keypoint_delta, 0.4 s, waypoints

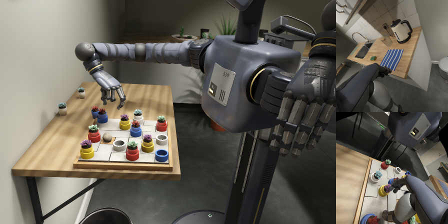R -197 428 945, 0 100 -2, 92 -1 -40, 54, tips 15 12 125, 24 81 125, 7 82 125, -10 40 66, -21 39 60. L 231 220 403, 0 100 0, 63 0 78, 96, tips 15 12 123, 21 -106 124, 4 -106 125, -13 -107 122, -28 -104 102. Camera 1410, 3 43 90, 100 -6 0

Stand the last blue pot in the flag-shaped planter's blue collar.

R421506584505499512496500495t500500500i500500500m500500500r500500500l500500500 L500500500500500499500500500
